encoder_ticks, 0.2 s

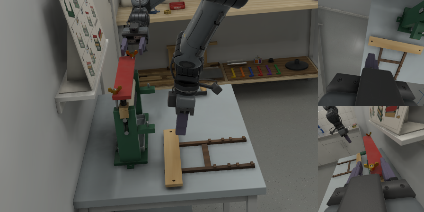R joints -6 39 -20 91 -59 24 2, 336 -127 1038, 13 96 -24, 99 -14 0, 54. L joints 16 78 -85 124 -14 -45 99, 185 337 954, 18 0 -98, 1 -100 0, 0. Torso joints 674. Base. Camera 195 1562 1648, 3 -89 -45, -100 1 -9
1982,2487,1820,3089,1372,2323,2071,54,2226,2938,1075,3458,1886,1535,3180,0,674,0,0,2048

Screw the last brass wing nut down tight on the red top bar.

1968,2498,1833,3102,1374,2323,2082,54,2226,2936,1075,3458,1887,1534,3180,0,674,0,0,2048
